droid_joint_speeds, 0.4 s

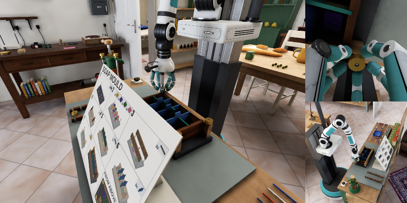R joints -18 36 133 0 11 148, 396 109 108, 0 0 -100, -65 -76 0, 34, tips 0 -25 146, 24 -8 146, 16 20 146, -13 21 146, -24 -7 146. Torso joints 781. Base. Camera 782 674 441, -43 -74 -52, -86 50 0

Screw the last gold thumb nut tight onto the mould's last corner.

[0.00, -0.02, 0.01, 0.00, 0.01, 0.00, 0.79, 0.000, 0.003, 0.002, -0.004, 0.001, 0.000, -0.004, -0.004, 0.000, 0.001, -0.004, -0.001, 0.003, 0.000, 0.000, 0.000, 0.000, 0.000, 0.000]
